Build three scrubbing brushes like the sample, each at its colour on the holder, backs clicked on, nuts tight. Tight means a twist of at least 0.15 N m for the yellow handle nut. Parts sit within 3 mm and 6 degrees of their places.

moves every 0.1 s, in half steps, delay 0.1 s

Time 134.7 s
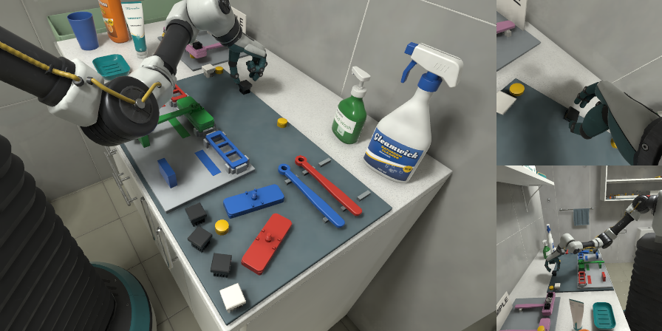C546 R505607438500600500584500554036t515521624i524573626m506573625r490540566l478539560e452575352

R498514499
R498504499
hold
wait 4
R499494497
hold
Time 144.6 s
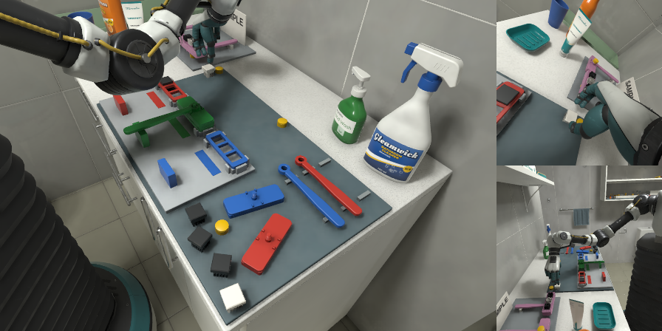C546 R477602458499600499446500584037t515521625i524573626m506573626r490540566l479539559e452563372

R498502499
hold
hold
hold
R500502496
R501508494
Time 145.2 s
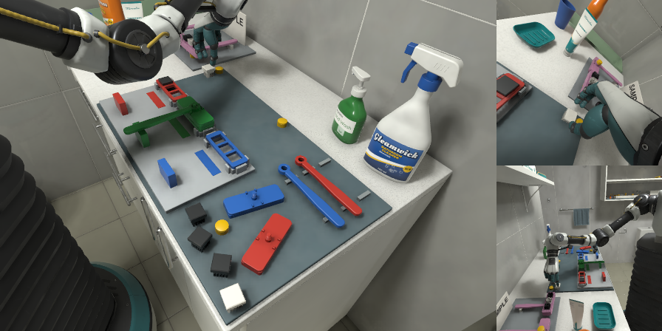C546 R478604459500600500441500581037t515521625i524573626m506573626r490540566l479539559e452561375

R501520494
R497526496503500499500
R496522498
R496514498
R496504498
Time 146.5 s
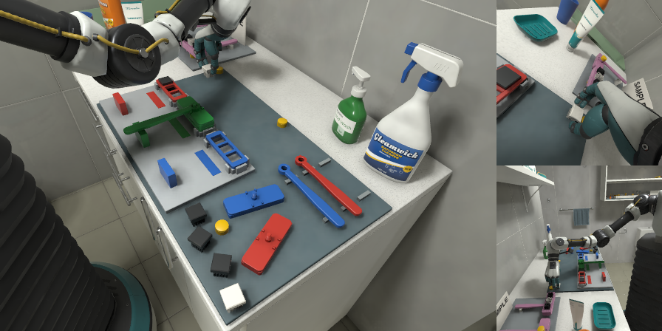C546 R478611458500600501441500581037t515521625i524573626m506573626r490540566l479539559e451563374

hold
Rt500512500i500488500m500488500
Rt501508499i500494499m500496499
Rt500504500i500495500m500496500
Rt501507498i499494498m500496498
Rt502520494i499487497m499489496r500501498l500501498
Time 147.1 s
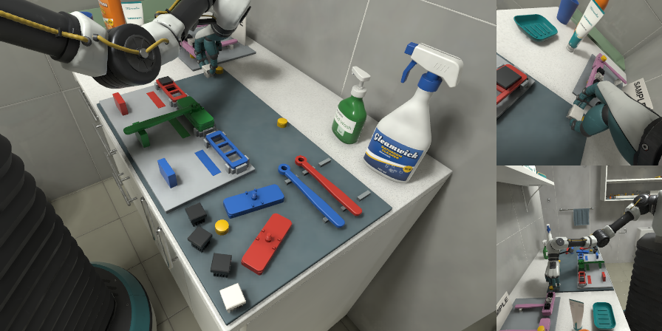C546 R479611458500600501441500581027t515526625i524568626m507568625r490540566l479539559e451563374

Rt503532488i498482494m499484493r500500497l500500497
Rt504534486i498482494m499484493l501500497
Ri497482494m499484494r500500497l501500497
Rr500500497
Rl500500498
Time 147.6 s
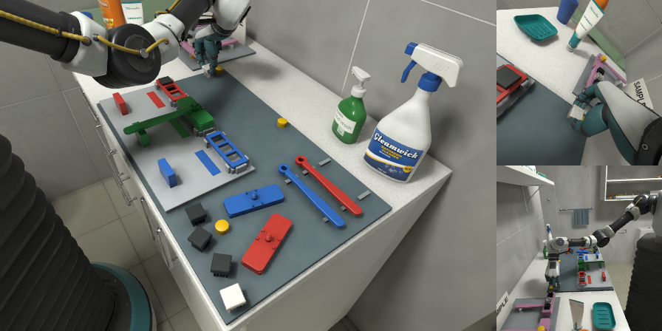C546 R479610458500600501441500581023t514528624i524566626m506566625r490540562l479539556e451563374

Rt504532487r500500497l500500498
hold
Rr500501497l500501498
R497492496500502500500
R495482491500510500500
R492468485499518502500r499501499l500501499
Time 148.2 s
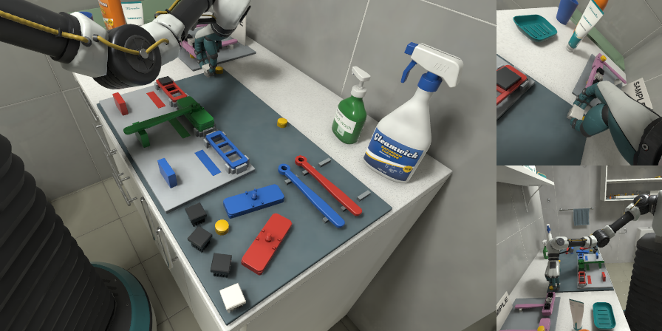C546 R478610458500600501442500582023t515528624i524566626m506566625r490541557l479540552e451563374

R484452474501530503500
R478440467502542505500
R474442458502552505500r500501499l500501499
R469458454504562506500
R464476451505568507500
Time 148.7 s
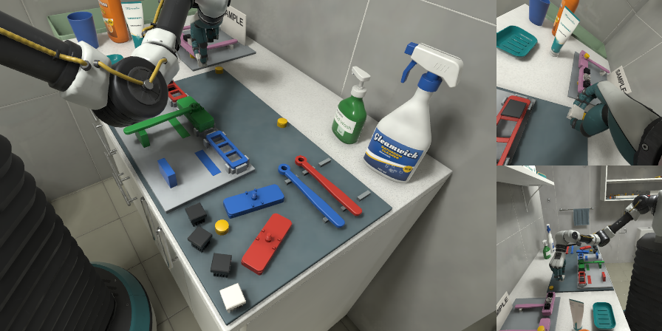C546 R474598451498600502474497596023t515528624i524566626m506566625r490542556l478542551e456569357

R463488448505570507500
R462494450505570507500
R460498449506572505500
R460500449507572504500
R463498448507572504500
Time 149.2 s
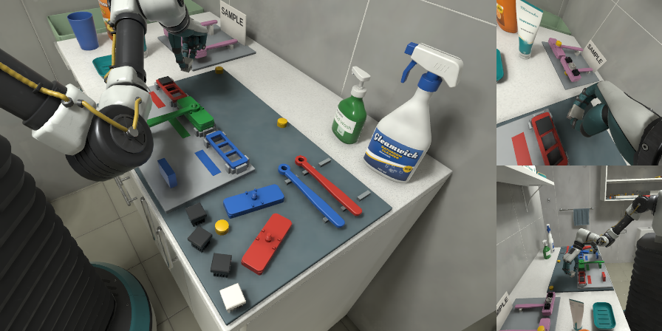C546 R465596438496599510535492593023t515528624i524566626m506566625r490542556l478542551e453578337

R465498449508570502500
R466500452506568501500
R469504463504554500500
R478512476502536501500
R488514488500520500500
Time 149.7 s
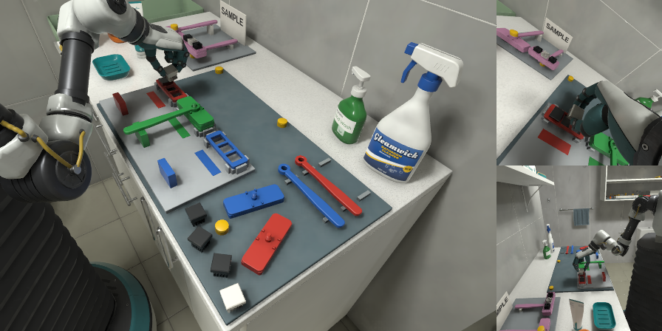C546 R457596426503598518579487560023t515528624i524566626m506566625r490542556l478542551e425592335

hold
hold
R497498501
hold
hold
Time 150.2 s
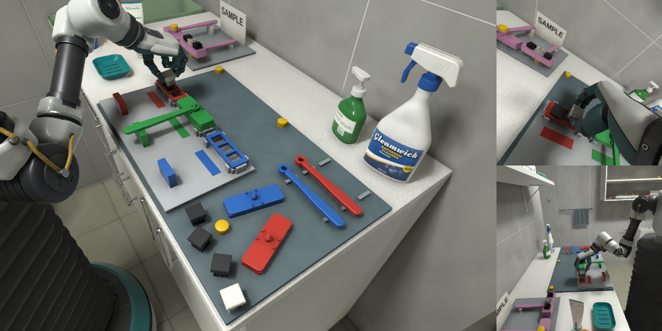C546 R457598425504598518582487555023t515528624i524566626m506566625r490542556l478542551e420594335

hold
hold
hold
R497498501
R498500504
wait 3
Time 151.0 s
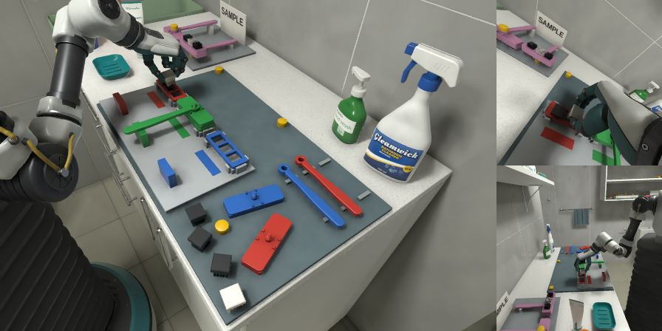C546 R456599426504598518582487555023t515528624i524566626m506566625r490542556l478542551e419594335

R496506503
R497514505
R497516505
R498512504
R496508498
R496504494
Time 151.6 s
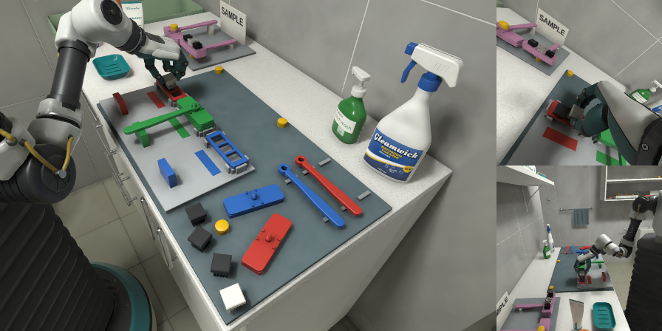C546 R456602427504598518582487555023t515528624i524566626m506566625r490542556l478542551e418594335

R497502496498502499500
R498504504493502501500
R498508508486500502500
R499510511480498504500
R499510511480500504500
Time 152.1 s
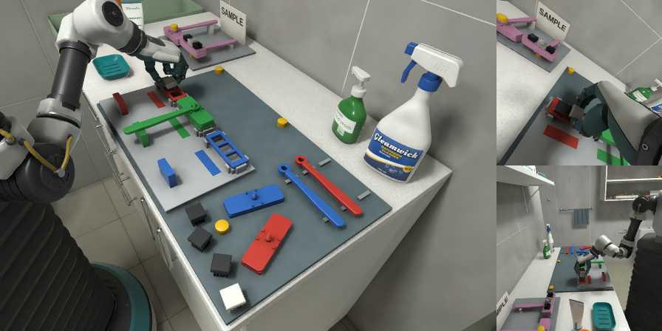C546 R456604426503599513583490555023t515528624i524566626m506566625r490542556l478542551e417594337

R500510509481500502500
R498506504488500501500
R497502501493500501500
hold
hold
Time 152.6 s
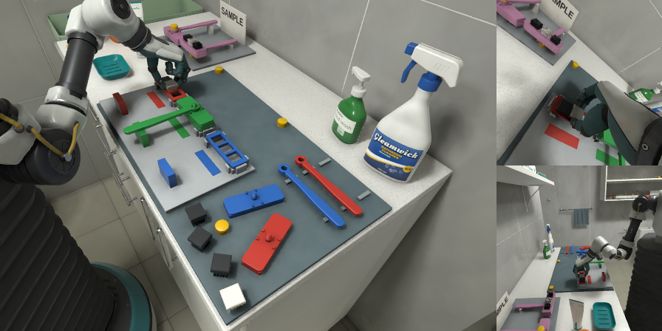C546 R457606428501600500583499556023t515528624i524566626m506566625r490542556l478542551e417593344

Rt502525491i498486495m500488495r500501500
Rt500509498i499495499m500496499
Rt500499500i500501500m500501500r500499500
Rt500497500i500504500m500503500r500499500
Rt500496500i500506500m500506501
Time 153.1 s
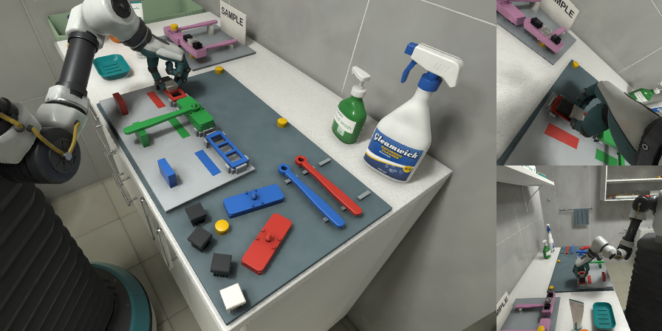C546 R457606428501600499583500556025t514526624i523566626m506566625r490542556l478542551e417593344

Rt501494500i500507500m500509501r500499504l500498504
Ri500504500m500509501l500499503
Rt501498500r500499507l501498506
Rm500499500
Rr500500504l500500503
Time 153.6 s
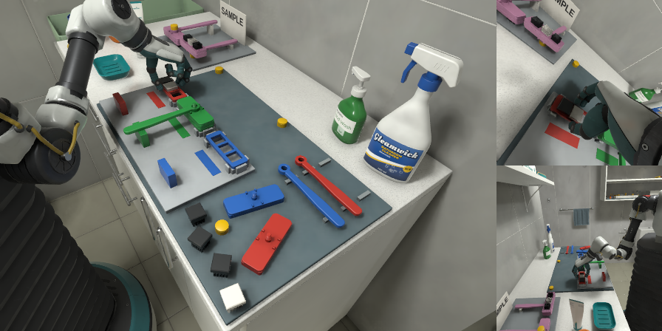C546 R457607428501600499583500556040t515520624i524573626m506576625r490541561l478540554e417593344

Rr500500502l500500502
Rr500500502l500500502
hold
hold
R497484501
R497468505
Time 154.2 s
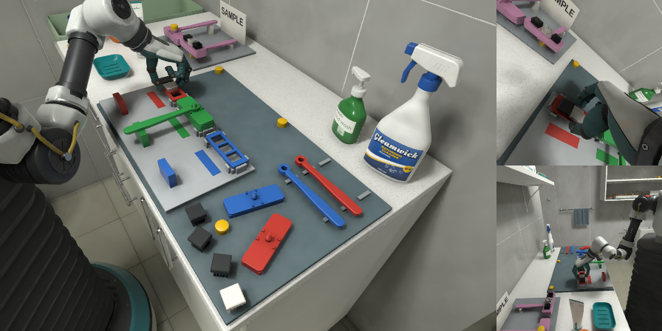C546 R456607428501600499583500556038t515520624i524573626m506573625r490540566l478539559e417593344

R489448523500494500500
R480440541500490500500
R476452548502490501500
R481474539500492500500
R489490523
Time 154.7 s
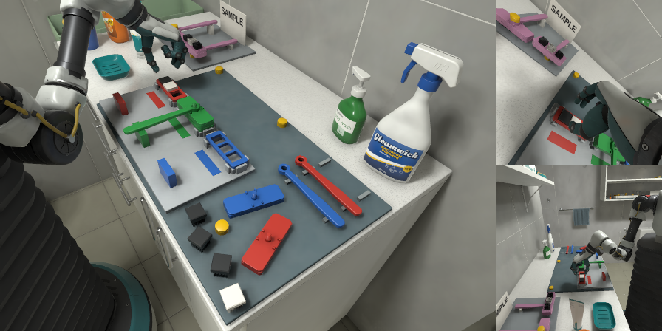C546 R454596435500600500580500560038t515520624i524573626m506573625r490540566l478539559e415591355

hold
R498496499
hold
hold
hold
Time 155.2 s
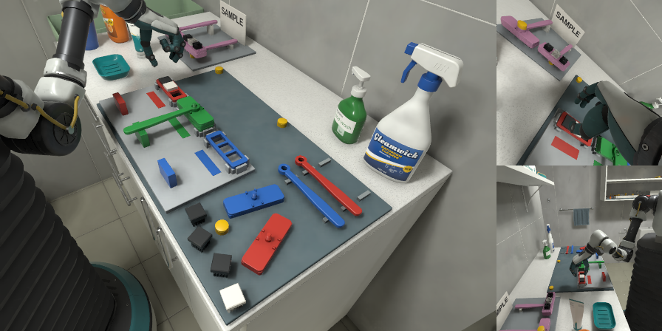C546 R453595438500600500579500562038t515520624i524573626m506573625r490540566l478539559e413590358

hold
hold
R496496498
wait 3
B498499499
B493497497
B486495495
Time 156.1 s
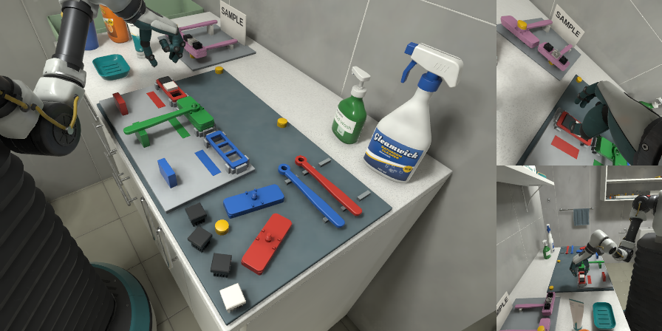C546 R453595437500600499579500562038t515520624i524573626m506573625r490540566l478539559e413590358

B479492492
B472490488
R499496493 B465488486
B459485484
B455483482
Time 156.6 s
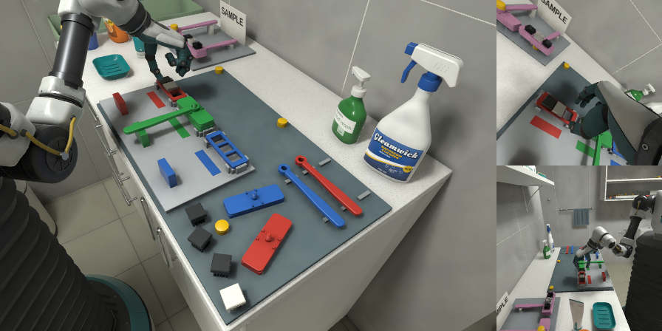C546 R460595418500600500581500558038t515520624i524573626m506573625r490540566l478539559e417590342

B451482480
B449482479
B447482478
B445481478
B445481478
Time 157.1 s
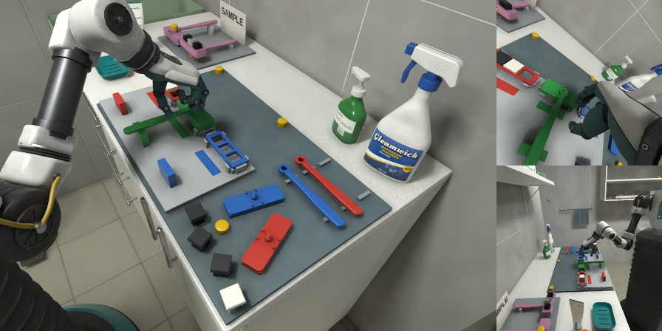C546 R472595380500600500586500552038t515520624i524573626m506573625r490540566l478539559e423590310

B447481479
B450482479
B453483481
B456484482
B462486485
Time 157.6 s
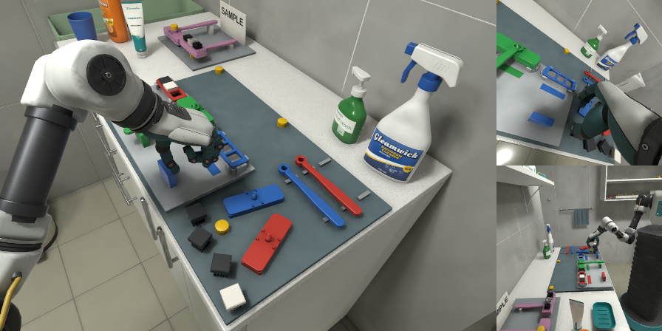C546 R481595341500600500589500545038t515520624i524573626m506573625r490540566l478539559e427590275

B468489487
B474491490
B481493492
B489495495
B495498498
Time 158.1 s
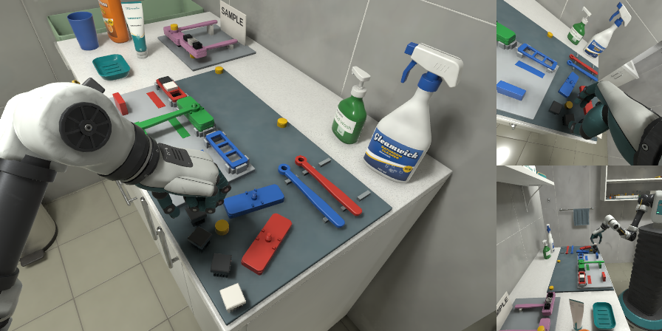C546 R485595320500600500591500541038t515520624i524573626m506573625r490540566l478539559e428590255

hold
hold
hold
hold
hold
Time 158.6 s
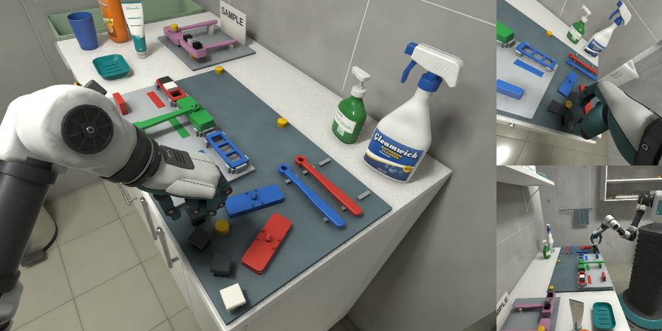C546 R485595321500600499591500541038t515520624i524573626m506573625r490540566l478539559e428590253

hold
hold
hold
R495498515500496500500
R493502532500492500500
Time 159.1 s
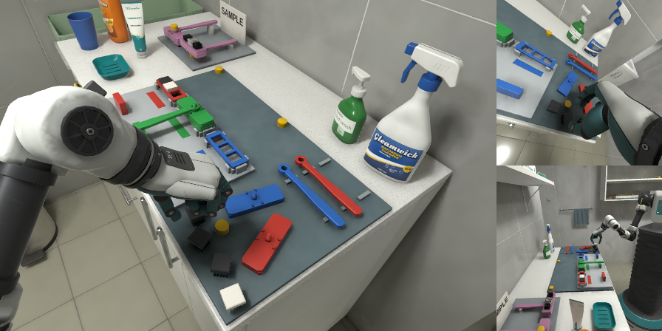C546 R485595320500600500591500541038t515520624i524573626m506573625r490540566l478539559e428590253

R492520547500488500500
R492536552500488500500
R493538537502492501500
R494530517503496499500
R496516503
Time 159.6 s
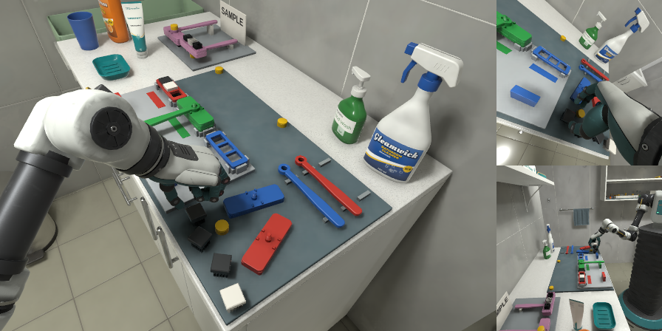C546 R484602331500600500587500549038t515520624i524573626m506573625r490540566l478539559e425588258

hold
R496498498500500500500
hold
R498496499
R498496499
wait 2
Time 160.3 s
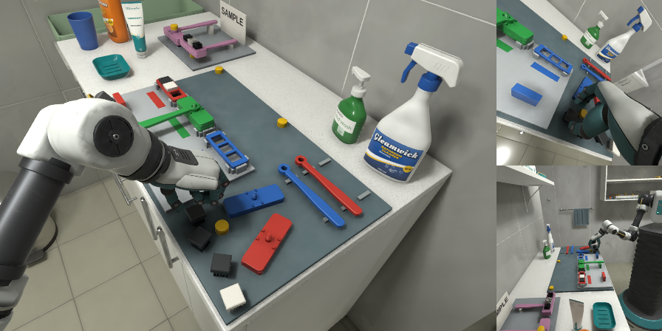C546 R484604331500600500587500549038t515520624i524573626m506573625r490540566l478539559e425589257

R497502496
R498510495
R498520495
R497526496
R498522499
R497514501
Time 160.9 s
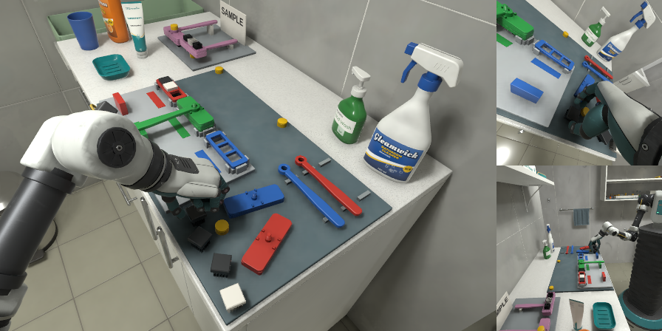C546 R484608330500600500587500549038t515520624i524573626m506573625r490540566l478539559e424590255

R497506501
hold
hold
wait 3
R498494499
hold
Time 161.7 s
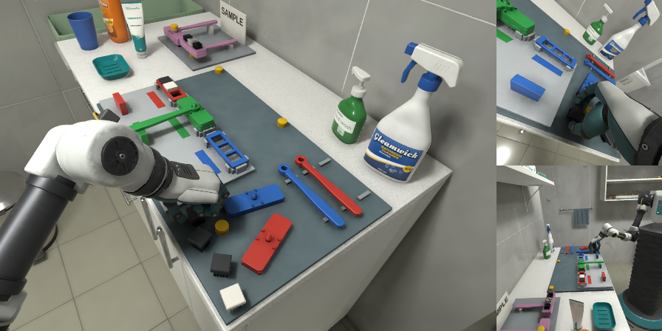C546 R484611330500600500587500549038t515520624i524573626m506573625r490540566l478539559e424590254

hold
hold
Rt500512500i500488500m500488500
Rt500505499i500497499m500497499
Rt501516496i499492498m500492497r500500498l501500499
Rt500506499i500495499m500496499r499500500l501500500
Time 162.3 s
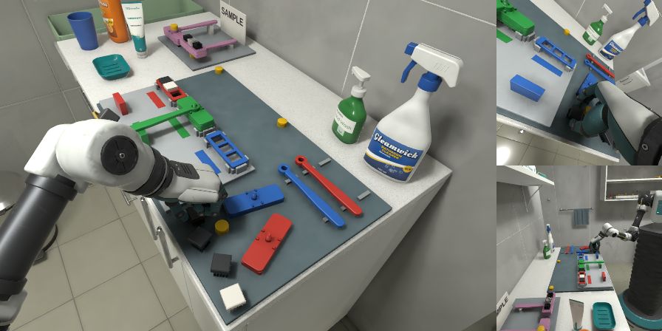C546 R484610330500600500587500549026t515526625i524567626m506567626r490540566l478539559e424590254

Rt501517495i499488497m500489497r500500498l500500498
Rt503528490i498482495m500484494r500500497l500500497
Rt504533487i498483494m499484493
Rr500500497l501501498
Rr500500497l501501498
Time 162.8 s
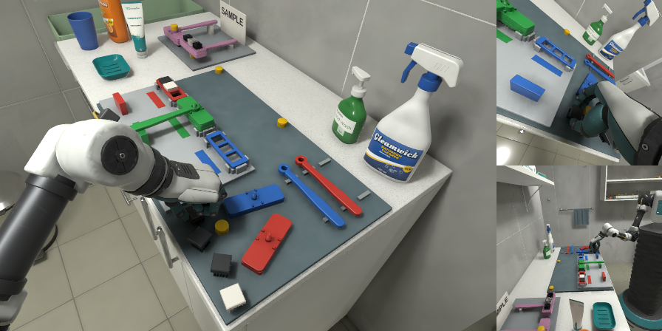C546 R484610330500600500587500549023t515527624i524565625m506566625r490540562l479540556e424590254

Rl501501498
Rr500501497l500500498
hold
Rr500501497l500500498
R499494502
R504486511498498499500
R510474525496498500500r499501499l500501499
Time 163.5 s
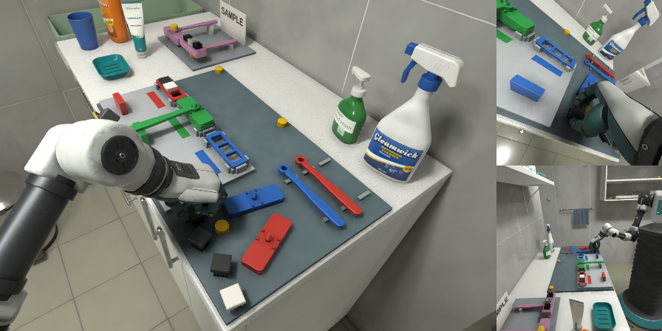C546 R484610330500600500587500549023t515528624i524565625m505566625r490541557l479541552e424590254

R519456552492496503500
R531442578489494504500
R539448593487494503500
R541464598486494502500
R537480592487494503500
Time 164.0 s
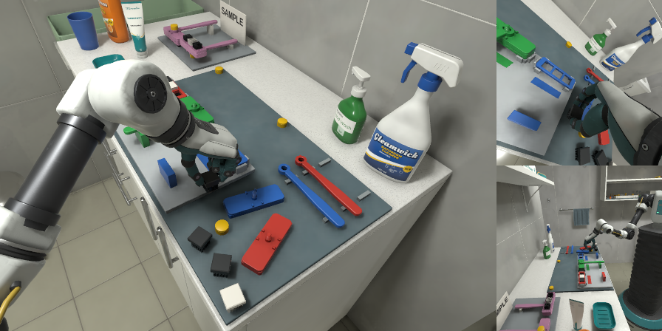C546 R491601345498600492585506552023t515528624i524565625m505566625r490542556l478542551e431579272

R532488580490494502500
R525494563493494501500
R517494546496496500500
R510496529496498498500
R504498515
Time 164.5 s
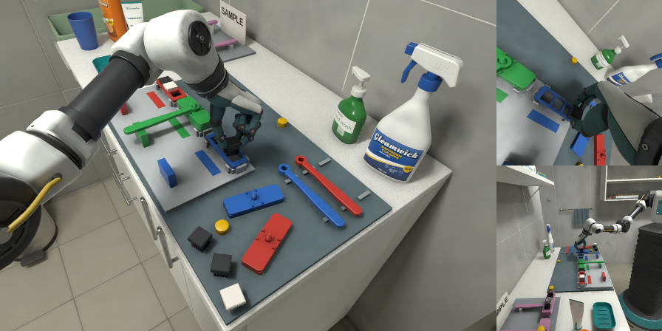C546 R499598364496598483582513555023t515528624i524565625m505566625r490542556l478542551e438558291

hold
hold
hold
hold
R497506496502500501500
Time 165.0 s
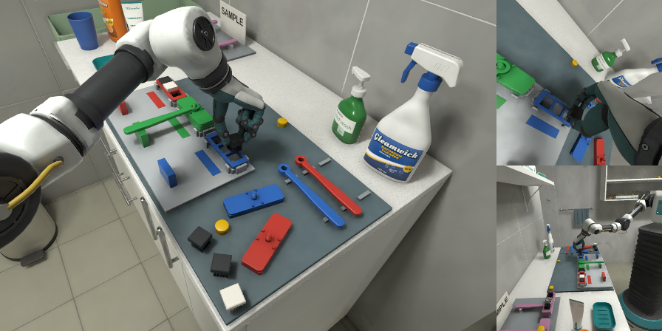C546 R500598366497598482582513555023t515528624i524565625m505566625r490542556l478542551e439555293

R496514494
R497514492
R497510496
R497506501
R498504504
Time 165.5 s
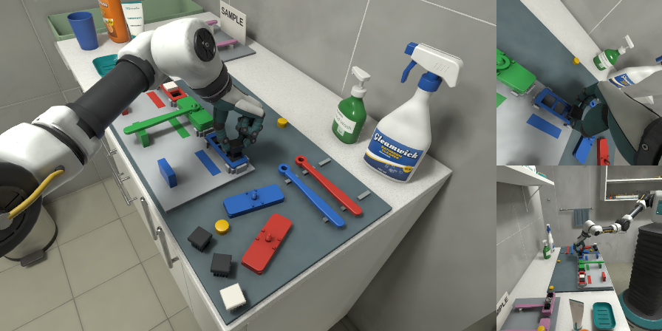C546 R500602365496598482582513555023t515528624i524565625m505566625r490542556l478542551e439556292

R497500501503500499500
R497504496507500499500
R496508489514500498500
R495510487520500496500
R496510489520500496500
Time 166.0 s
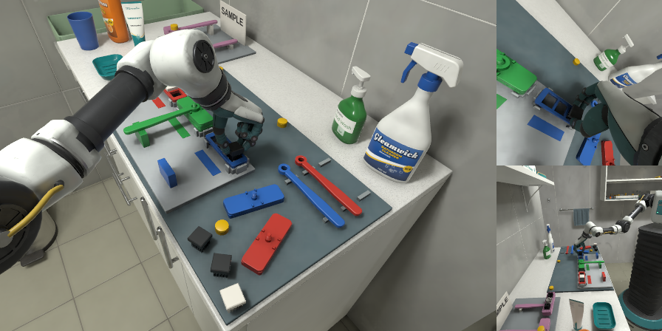C546 R500604365497599489582508556023t515528624i524565625m505566625r490542556l478542551e438560290

R497508492517500497500
R496504494513500497500
R495502496
hold
hold
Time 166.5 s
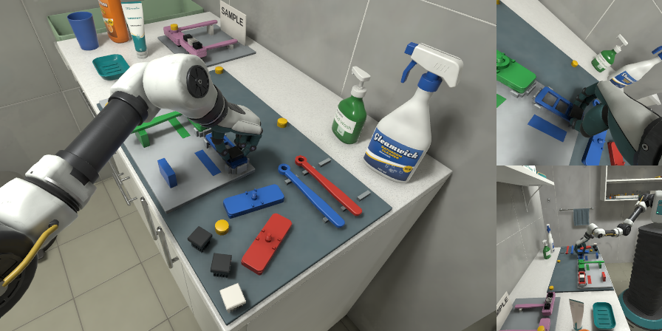C546 R500606364500600500582500557023t515528624i524565625m505566625r490542556l478542551e437569283

hold
hold
R496500498
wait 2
Rt502517495i498491498m500492498
Rt500499500i500499500m500499500
Rt500498500i500502500m500502500
Rt500496500i500504500m500504500
Rt500494500i500507500m500508500r500499502l500499501
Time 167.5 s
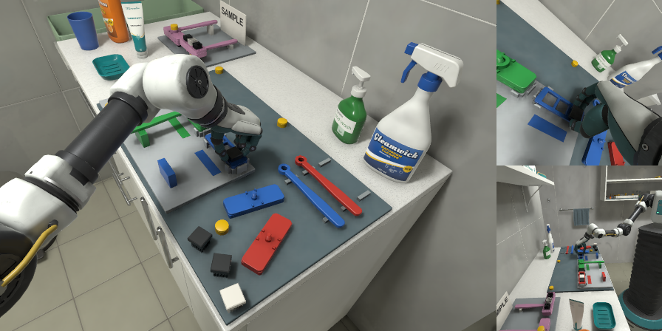C546 R500606364500600500582500557027t515524624i524567625m505566624r490542556l478542551e437569283

Ri500507500m500509501r501497503l500499504
Rt500497500i500503500m501509501r500499506l500499503
Rm501503501l501499505
Rt500501500m501499500r500500504l501499504
Rm500497500r500500502l501499504
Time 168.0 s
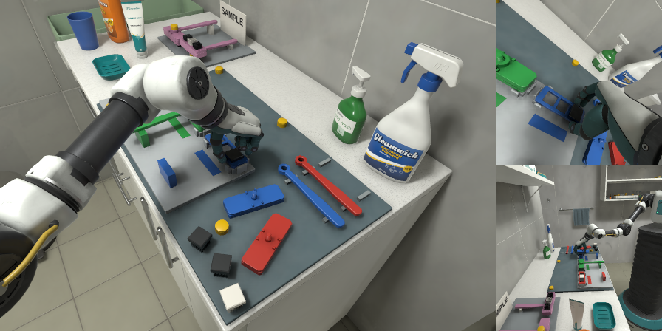C546 R500607364500600500582500557040t515520624i524573625m506576625r490540562l478540556e437569283

Rr500500502
Rr500500502
Rr500500502l500500501
hold
Rr500500501
hold
R498494499
hold
